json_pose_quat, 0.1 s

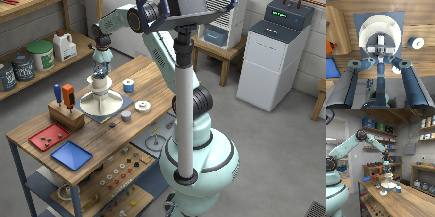R 537 -243 993, 9 -4 -100, -74 -67 -4, 6, tips 0 -13 146, 12 6 146, -6 4 143. Base. Camera -331 1098 2045, 29 -72 -63, -92 -40 3
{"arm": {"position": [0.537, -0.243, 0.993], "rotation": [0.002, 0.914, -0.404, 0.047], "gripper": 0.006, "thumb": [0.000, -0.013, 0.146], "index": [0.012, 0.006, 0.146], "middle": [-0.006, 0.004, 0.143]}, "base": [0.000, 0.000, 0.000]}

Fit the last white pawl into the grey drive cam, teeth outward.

{"arm": {"position": [0.537, -0.243, 0.988], "rotation": [0.000, 0.914, -0.404, 0.048], "gripper": 0.000, "thumb": [0.000, -0.004, 0.142], "index": [0.001, -0.007, 0.138], "middle": [-0.004, 0.003, 0.142]}}
